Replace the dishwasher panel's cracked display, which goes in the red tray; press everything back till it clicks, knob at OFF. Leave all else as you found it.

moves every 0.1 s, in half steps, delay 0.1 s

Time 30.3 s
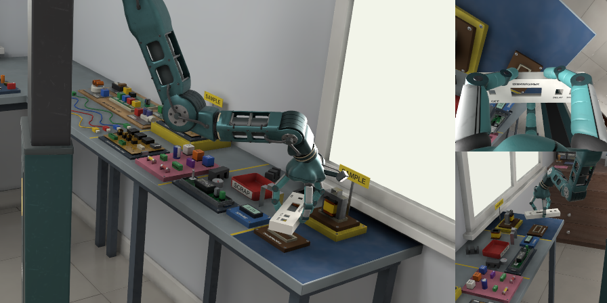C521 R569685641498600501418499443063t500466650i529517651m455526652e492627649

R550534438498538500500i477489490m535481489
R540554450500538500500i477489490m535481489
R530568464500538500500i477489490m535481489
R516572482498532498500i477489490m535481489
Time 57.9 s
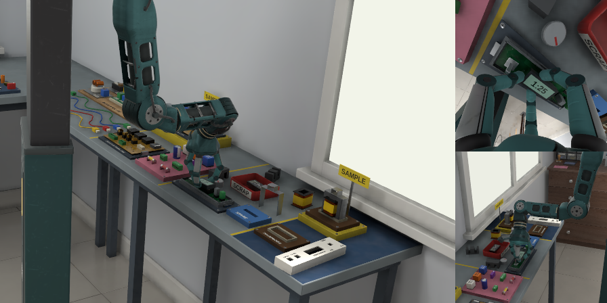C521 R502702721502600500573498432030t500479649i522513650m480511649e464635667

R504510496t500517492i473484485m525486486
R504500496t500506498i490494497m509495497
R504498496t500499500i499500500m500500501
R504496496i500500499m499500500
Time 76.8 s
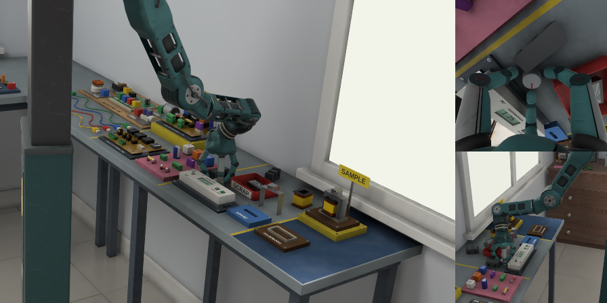C521 R514706736499600500592501460050t500467652i529517652m471517652e485626688

Rt500504500i496498500m504498500
Rt500504500i496498500m504498500
Rt500504500i496498500m504498500
Rt500504500i496498500m504498500
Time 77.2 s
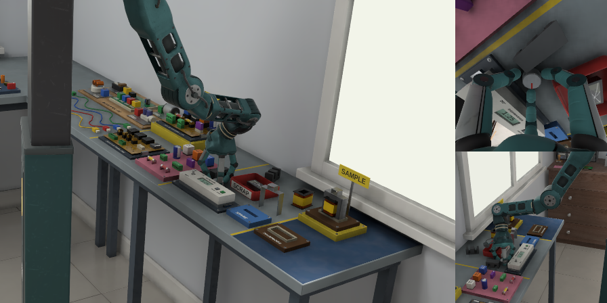C521 R514706736499600500592501460041t500471652i525514652m475514652e485626688

Rt500504500i496498500m504498500
Rt500504500i496498500m504498500
Rt500504500i496498500m504498500
Rt500506498i492495497m508495497
Rt500521490i474485484m526485484
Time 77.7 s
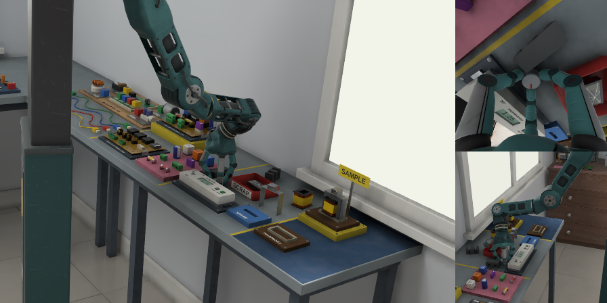C521 R514706736499600500592501460032t500476653i521512653m479512653e485626688

Rt500533480i461477468m539477468
R500494500t500536476i458476462m542476462
R500480500i459476463
R500464500500502500500
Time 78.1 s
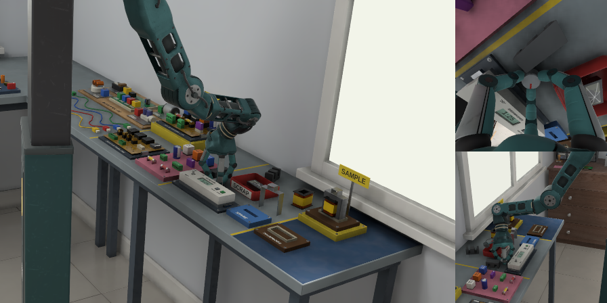C521 R514706736499600500592501460027t500478651i519511651m481511651e485626687

R498454500500504500500
R498454498500512500500
R496460498500526500500
R490468496500536500500
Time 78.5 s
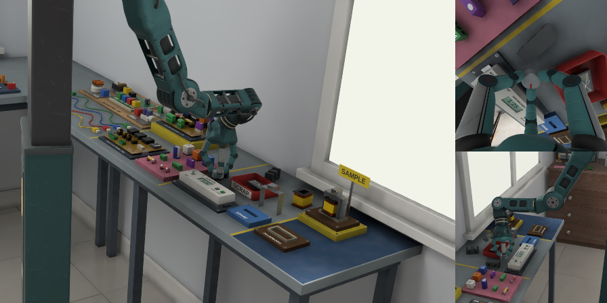C521 R514697736500600500590500456027t500478651i519511651m481511651e482628685

R486472496500540500500
R480478494500540500500
R474482492500540500500
R470488490500540500500
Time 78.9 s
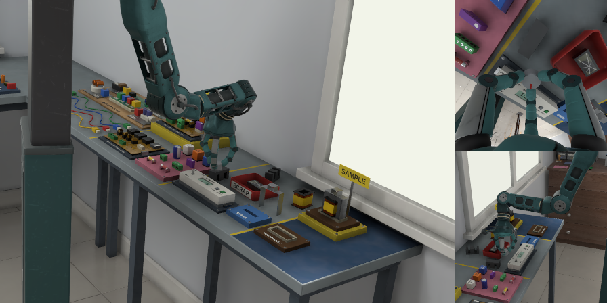C521 R511691735500600500572500431027t500478651i519511651m481511651e474632678

R468494488500540500500
R468498488500540500500
R468498490502540500500
R468500490502540500500
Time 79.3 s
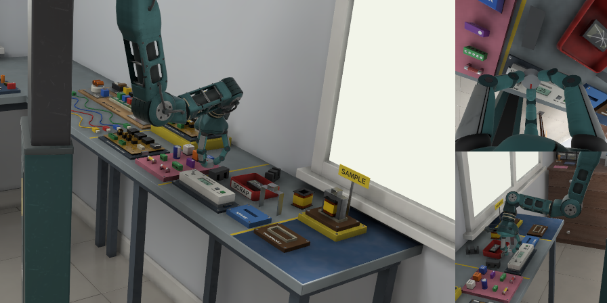C521 R505690733500600500553500415027t500478651i519511651m481511651e467634672

R468502490500540500500
R470502490500538500500
R470504490500538500500
R476504492500528500500
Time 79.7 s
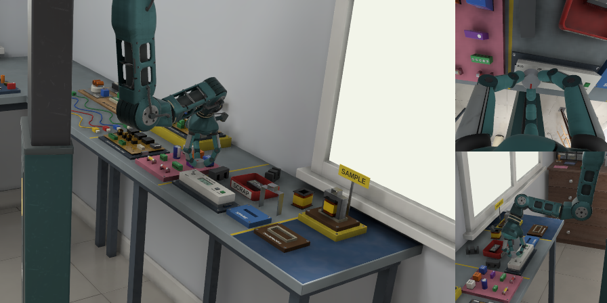C521 R498690731500600501526501403027t500478651i519511651m481511651e459636665

R488502496502514500500
hold
hold
hold
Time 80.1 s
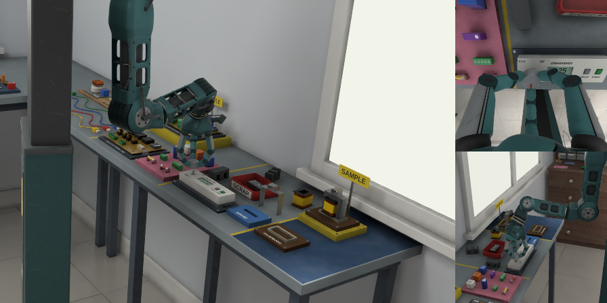C521 R495690730500600502513502401027t500478651i519511651m481511651e456636661

hold
R502510498496494500500
R502520498496490502500
R502524500496492502500
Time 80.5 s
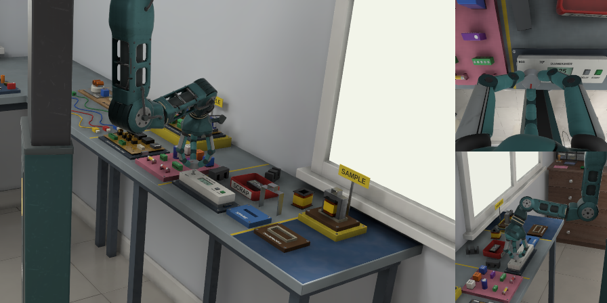C521 R495692730500600500516500401027t500478651i519511651m481511651e456636662

R500522500
R500520498
R500516498
R500516498
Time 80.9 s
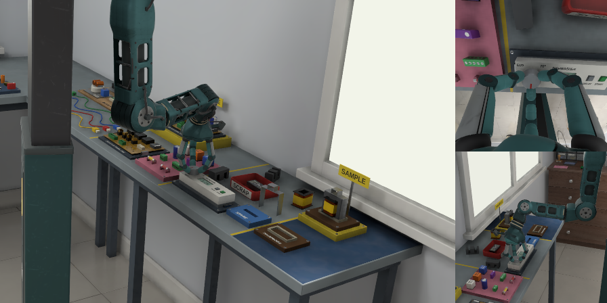C521 R496695730499600499518499402027t500478651i519511651m481511651e457636663

R500524498
R500528498
R500532498
R500532498
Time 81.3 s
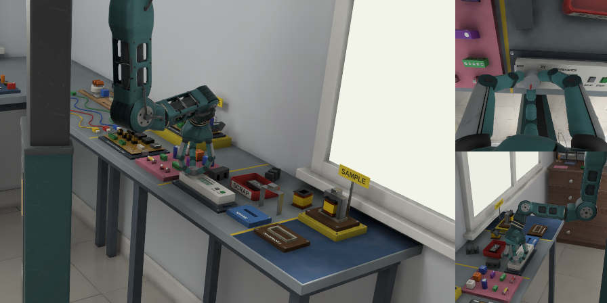C521 R496696730499600500518500402027t500478651i519511651m481511651e457636663

hold
hold
R500522498
R500510498
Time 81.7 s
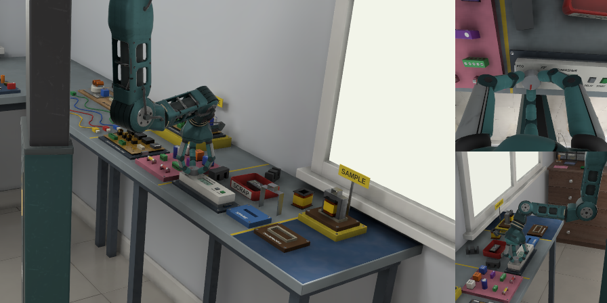C521 R496696730500600500518500402027t500478650i519511650m481511650e457636663

R500502498
R500494498
R500492498
hold
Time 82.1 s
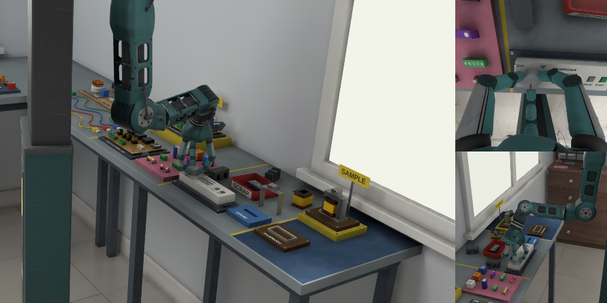C521 R496696730499600499518499402027t500478650i519511650m481511651e457636663

hold
R500498498t500527485i467481476m533481475
R500500498t500510496i487493494m513493494
Rt500499500i500500501m500500501
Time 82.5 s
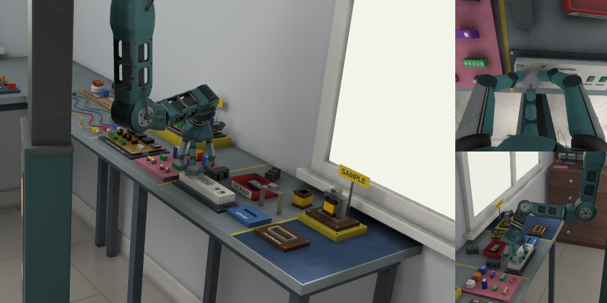C521 R496696730499600499518499402027t500478651i519511651m481511651e457636663

Rt500499500i501500500m499500500
R500500500t500499499i501501499m499501499
R500496500t500499499i501501499m499501499
R500478500t500495500i505503500m494503500
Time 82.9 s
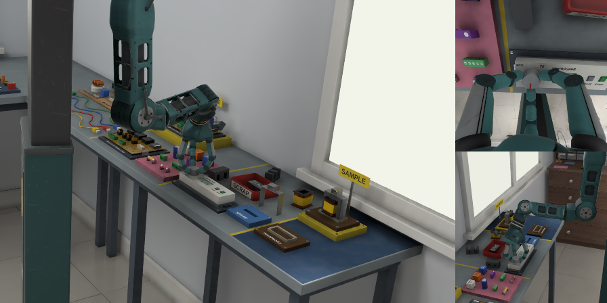C521 R496695730499600499518499402033t500475651i521512651m479512651e457636663

R500460500502500498500t500486501i512507501m489507501
R500450498512500492500t500483501i515509501m485508501
R500450494522500486500t500488501
R504450490528500480500
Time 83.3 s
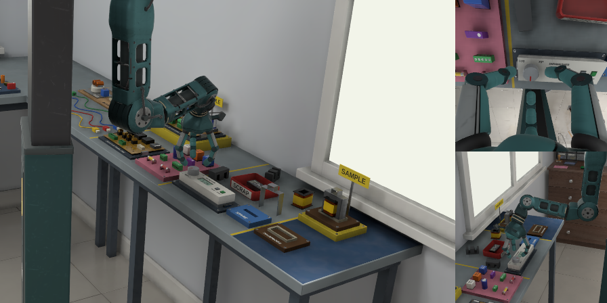C521 R496687730503600504518504402061t500460652i533519652m467519652e456636661

R508450488530500478500
R512452484530500478500
R514456482528500480500
R518462480526500482500
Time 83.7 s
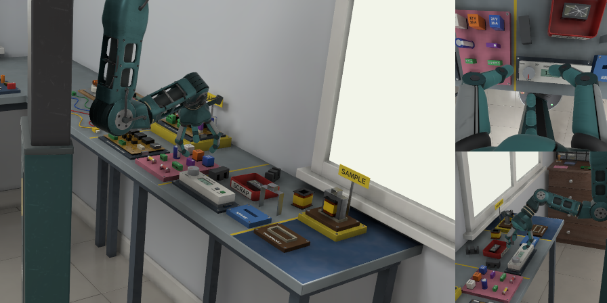C521 R498677728518595525520522404069t500457652i537521652m463521652e446635651

R518470482522500484500
R512484488512500490500
R504496496504500496500
hold
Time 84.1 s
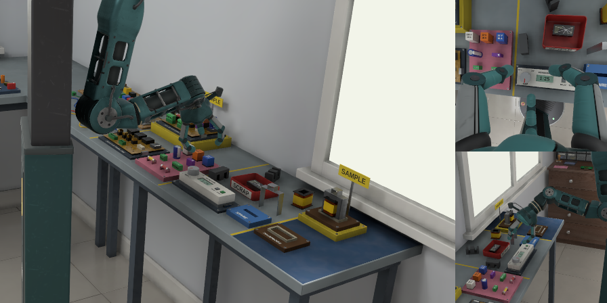C521 R501671725526589537523532408069t500457652i537521652m463521652e438633647

hold
R500500500
hold
hold
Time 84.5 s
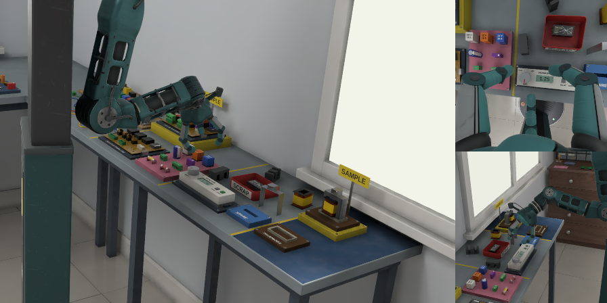C521 R501671725526589537523532408069t500457652i537521652m463521652e438633647

hold
hold
hold
hold
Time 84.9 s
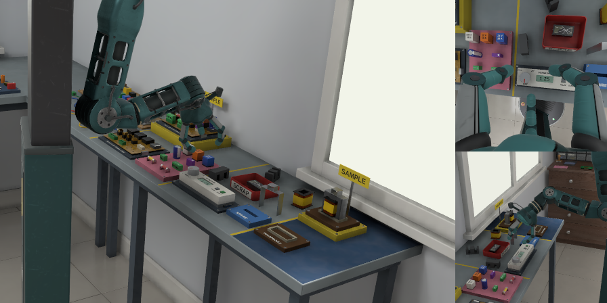C521 R501671725526589537523532408069t500457652i537521652m463521652e438633647

hold
hold
hold
hold
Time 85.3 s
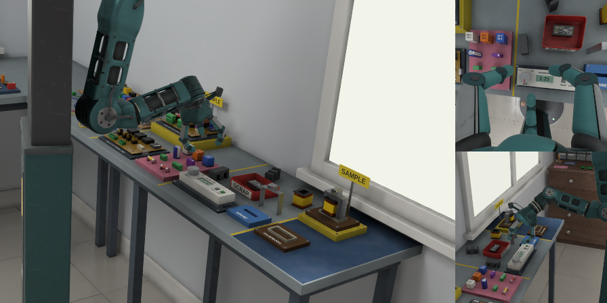C521 R501671725526589537523532408069t500457652i537521652m463521652e438633647

done
